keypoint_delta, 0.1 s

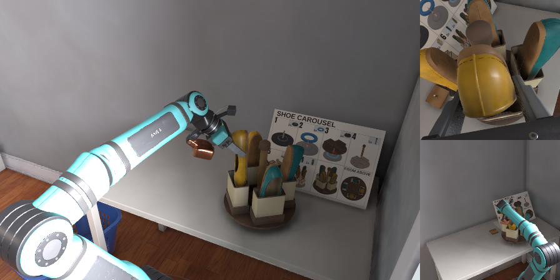R 96 640 965, 69 72 11, 16 -1 -99, 57. Camera 925, 0 53 85, 100 0 0

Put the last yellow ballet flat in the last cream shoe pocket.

R492544499507495487502495513
